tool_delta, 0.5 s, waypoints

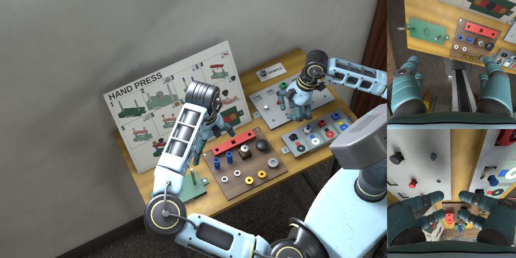R 163 1416 928, -33 93 -17, 43 -1 -90, 21, tips 19 -19 109, 19 19 109, -19 18 109, -19 -18 109. L -83 1214 717, 0 100 0, 77 0 64, 112, tips 19 66 131, 19 -66 131, -19 -66 131, -19 66 131. Base. Camera 1458, -9 84 53, 99 11 0

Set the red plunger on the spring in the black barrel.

R497422529501500500501i500500500m500500500r500500500 L500500500500500500500 B500500500
